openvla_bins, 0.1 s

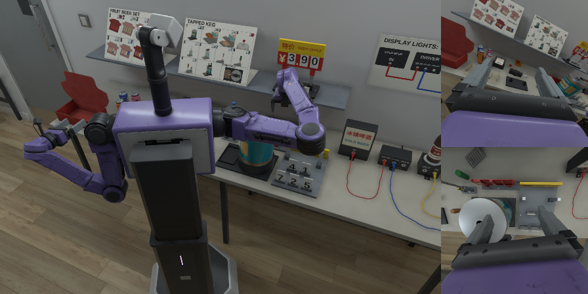R 291 -171 1478, 12 48 87, 97 13 -20, 94. L -626 -103 1396, 39 -57 72, 90 6 -44, 94. Base. Camera 1977, -4 -75 -66

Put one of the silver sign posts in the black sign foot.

139 137 132 124 135 126 146 128 128 128 128 128 128 255 128 128 128
